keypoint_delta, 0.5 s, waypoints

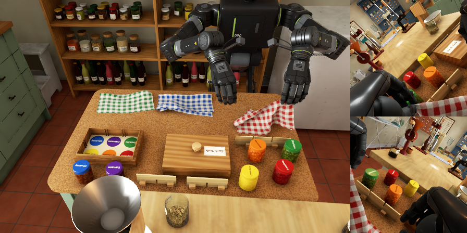R 184 591 768, 22 96 -20, 11 -23 -97, 13, tips 14 31 123, 22 57 127, 4 62 125, -12 62 122, -27 64 109. L 363 577 734, -9 97 -23, 35 24 91, 0, tips 17 -45 122, 23 -56 126, 4 -53 124, -13 -50 122, -28 -51 109. Base. Camera 1590, -2 66 75, 100 3 0

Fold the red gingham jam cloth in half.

R486531505549489524548483494t501492501i499513498m500508500r500508500l500508500 L500500500t502477488i497517493m501505497r500500500l500500500 B500500500
